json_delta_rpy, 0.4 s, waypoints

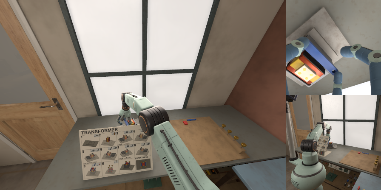R 625 283 104, -8 18 -98, 68 73 8, 68, tips 0 -54 147, 20 11 142, -37 33 146. Base. Camera 57 198 734, 84 -11 -53, -13 -99 0

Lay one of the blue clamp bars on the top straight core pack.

{"arm": {"position": {"x": 2.4, "y": -3.9, "z": -0.1}, "rotation": {"roll": 2.7, "pitch": 1.1, "yaw": 0.0}, "grip": 0.38, "thumb": {"thumb_x": 0.0, "thumb_y": 16.8, "thumb_z": -1.3}, "index": {"index_x": -0.1, "index_y": -0.1, "index_z": 0.1}, "middle": {"middle_x": 15.1, "middle_y": -20.8, "middle_z": -4.2}}, "base": {"forward": 0.0, "left": 0.1, "turn_left": 0.0}}
